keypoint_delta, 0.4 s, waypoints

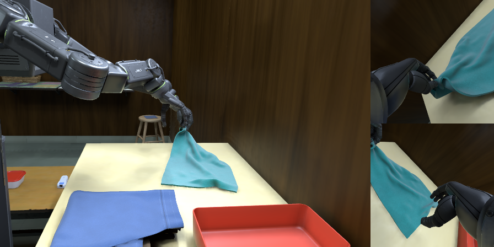R -30 252 1069, 0 100 0, 97 0 25, 50, tips 12 8 104, 18 71 105, 4 71 105, -10 71 102, -23 73 92. L 12 342 1388, 5 100 0, -100 5 1, 0, tips 14 -39 102, 18 -51 106, 2 -47 104, -10 -43 102, -23 -45 92. Base. Camera 454, 1 23 97, 100 -4 0

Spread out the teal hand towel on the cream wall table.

R500532489499500497504499509t500500500i500499500m500500500r500500500 L500500499500499501500499501t505469479i499524489m502508495r500500500l500500500 B500500500
